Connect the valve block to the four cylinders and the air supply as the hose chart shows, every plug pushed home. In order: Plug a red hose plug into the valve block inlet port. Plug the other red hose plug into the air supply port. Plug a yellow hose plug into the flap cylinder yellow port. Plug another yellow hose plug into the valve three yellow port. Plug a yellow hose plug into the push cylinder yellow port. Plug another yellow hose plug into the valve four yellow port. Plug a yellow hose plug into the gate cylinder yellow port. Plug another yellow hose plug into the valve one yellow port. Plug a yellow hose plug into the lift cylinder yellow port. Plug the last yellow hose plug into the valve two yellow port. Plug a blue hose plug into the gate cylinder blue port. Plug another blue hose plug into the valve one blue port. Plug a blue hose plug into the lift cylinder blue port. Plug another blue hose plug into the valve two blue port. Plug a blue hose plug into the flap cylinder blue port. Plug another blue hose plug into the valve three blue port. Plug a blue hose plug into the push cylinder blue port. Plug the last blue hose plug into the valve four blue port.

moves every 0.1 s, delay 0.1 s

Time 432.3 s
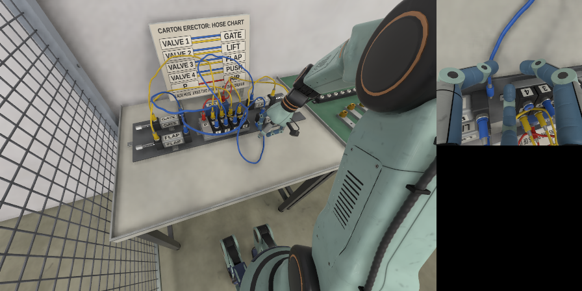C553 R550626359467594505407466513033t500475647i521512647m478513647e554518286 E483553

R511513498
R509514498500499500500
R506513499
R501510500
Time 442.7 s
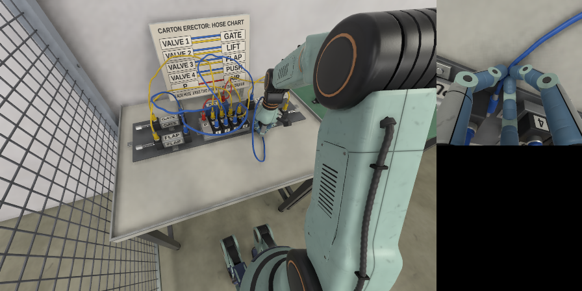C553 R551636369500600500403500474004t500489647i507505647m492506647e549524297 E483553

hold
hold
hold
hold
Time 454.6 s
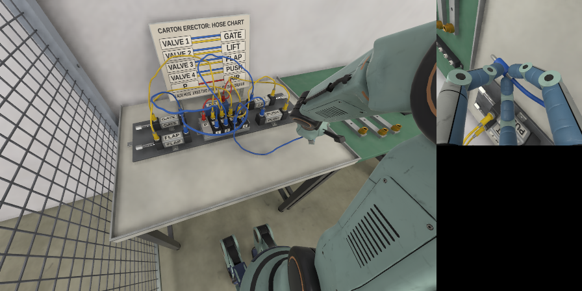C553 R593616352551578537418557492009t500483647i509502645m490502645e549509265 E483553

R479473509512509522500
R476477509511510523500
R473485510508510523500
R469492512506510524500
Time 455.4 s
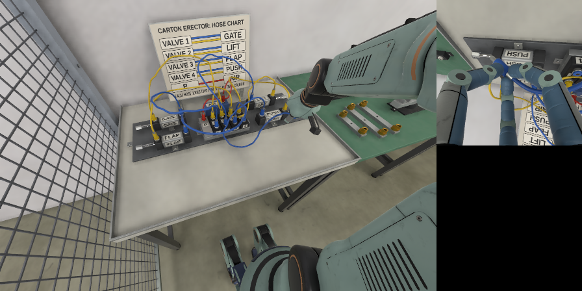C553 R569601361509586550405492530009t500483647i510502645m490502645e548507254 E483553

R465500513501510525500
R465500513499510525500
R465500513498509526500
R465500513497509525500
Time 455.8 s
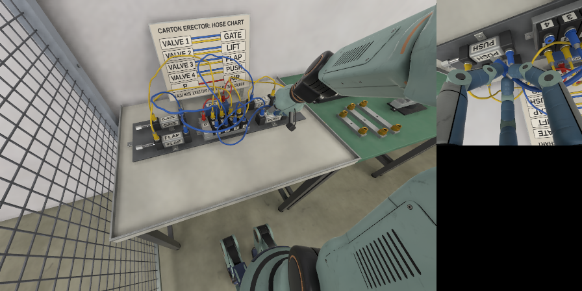C553 R553601367486584553420459544009t500483647i510502645m490503645e548508258 E483553

R466501512497509524500
R468504512498508523500
R475508511498506517500
R481513509498504512500
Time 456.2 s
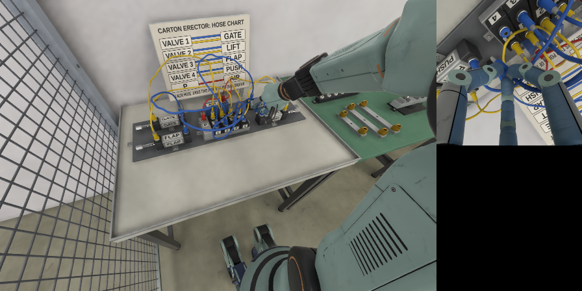C553 R538601373465577554445437555009t500483647i509501645m490503645e549509264 E483553

R488515507499502507500
R494513505
R497508502
hold
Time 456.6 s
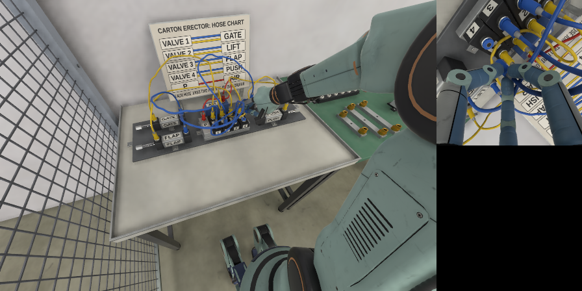C553 R532606376459573554455432558009t500483647i509501645m490503646e549511271 E483553

hold
R500500500
hold
hold
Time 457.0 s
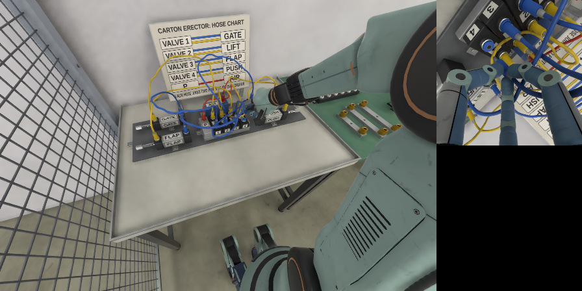C553 R532607376458573554455432558009t500483647i509501645m490503646e549511271 E483553

hold
R499501500499501501500
R499502500497503501500
R499504501495505501500
R498504501494506502500
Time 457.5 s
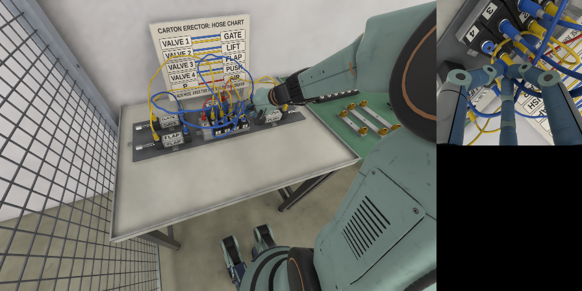C553 R532607376459574553457433560009t500483647i509501645m490503646e549511271 E483553

R498505500494506502500
R499505500494505502500
R499505500496504501500
R499506500
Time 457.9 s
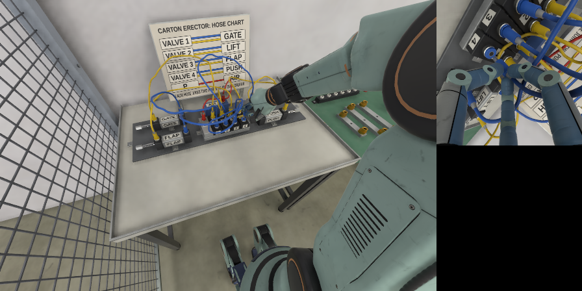C553 R531609376461578550464437569009t500483647i509501645m490503646e549512273 E483553

R500506500
R500506500
R501506500
R501506499
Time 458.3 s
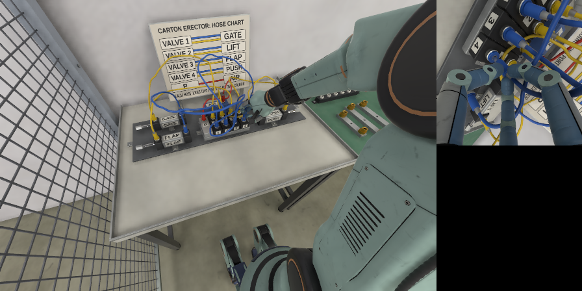C553 R531612376462578549465438570009t500483647i509501645m490503646e549512274 E483553

R501507499
R500508499
R500508500499500500500
hold
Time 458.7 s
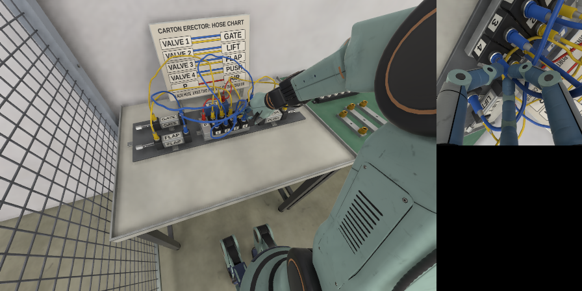C553 R531613376462578550465438570009t500483647i509502645m490505646e549512275 E483553

Rm511495494
Ri488498494
hold
hold
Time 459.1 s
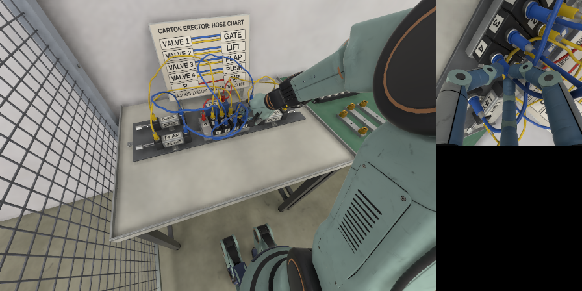C553 R531614376462578550465438570009t500483647i509502645m490505646e549513275 E483553

R500507500
R500511499
R500514499
R501515499
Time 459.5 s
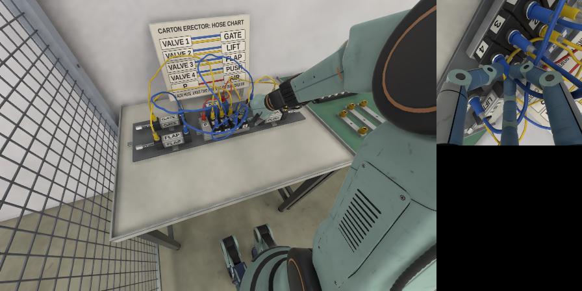C553 R532615376462578550465438570010t500483647i510504645m491507646e549513276 E483553

R501517499
R501516498
R500516499
Ri489493495m508489496
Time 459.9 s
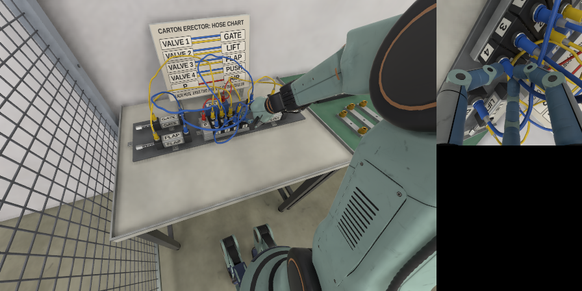C553 R532617375461577551466437570015t500483647i511509646m492513646e549513277 E483553

Rm508488495
hold
hold
hold
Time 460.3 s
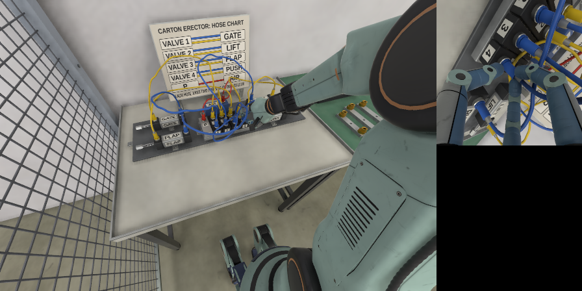C553 R532617375461577551466437569017t500483647i511510647m492515646e549513277 E483553

R497506503
R496498504
R496492505
R497489503i490497496m509493495
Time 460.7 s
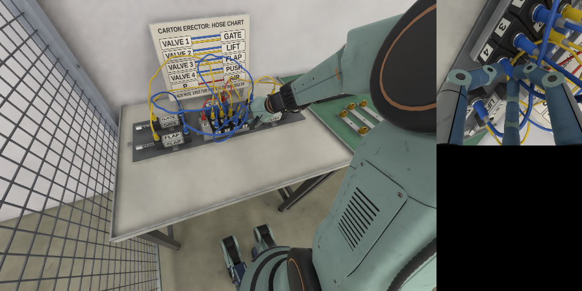C553 R532616375461577550466438570012t500483647i510506646m491510646e549513276 E483553

R499490502i492502498m509498496
Ri495503499m508500497
Ri495502499m508499497
Ri494501498m507498497
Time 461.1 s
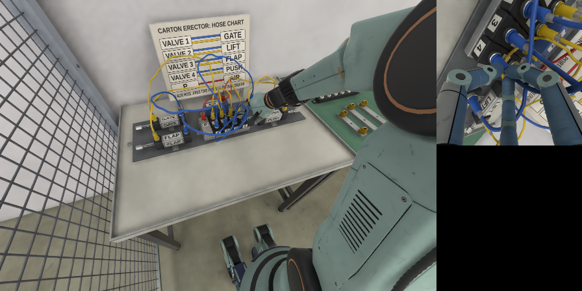C553 R531613376462578549465439571007t500483647i508500645m491504645e549512275 E483553

Ri494500498
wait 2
R501498498t500501500i501505500m500503500
R502496496t500489500i520516501m482514501
R505492493t500483500i529522500m473519500
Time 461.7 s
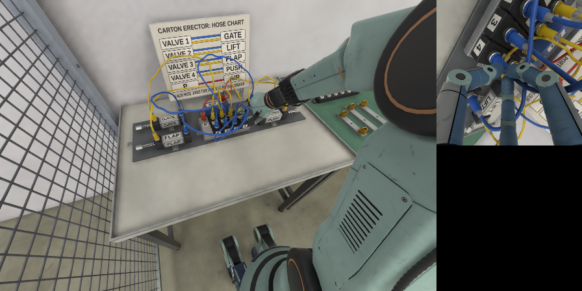C553 R531613376462578549465439571007t500483647i508499645m491503645e549512274 E483553

R508489490i528522499m478514500
R511483486i521517498m491505500
R513477482m499500501
R516468478i507505500m502498501
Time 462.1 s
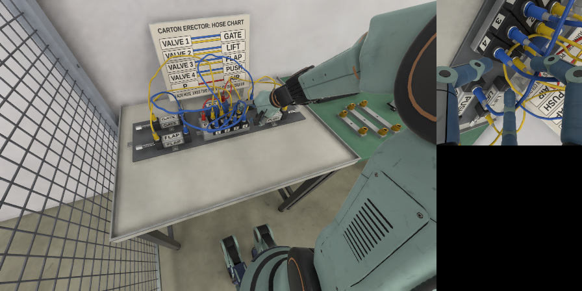C553 R535608372462578549465438571059t500467647i536522644m468519646e549510269 E483553

R519461476i501500501
R523458477i491493503
R528458479i488491502
R536466484i490492501
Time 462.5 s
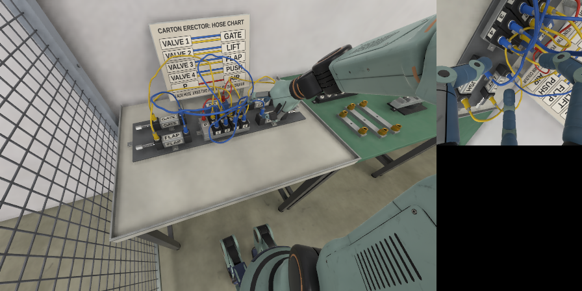C553 R543592362462578550465438570061t500466647i540525645m470517647e547507253 E483553

R545474488
R552481492
R557486493
R557488494
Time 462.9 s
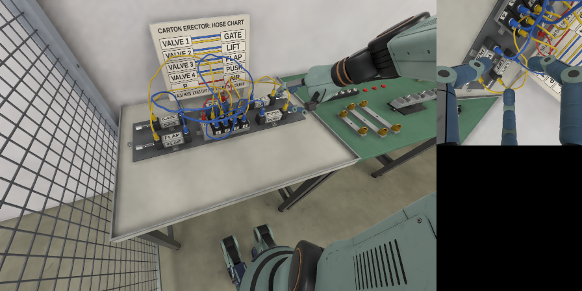C553 R561579356461578549465438570053t500466647i530517646m470517647e545507251 E483553

R554489495i499500500
R545491496
R533494497
R518497498
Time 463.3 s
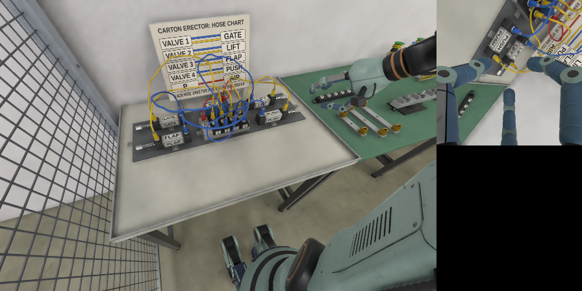C553 R584574353461578549465438571052t500466647i530517646m470517647e549508260 E483553

hold
hold
hold
hold
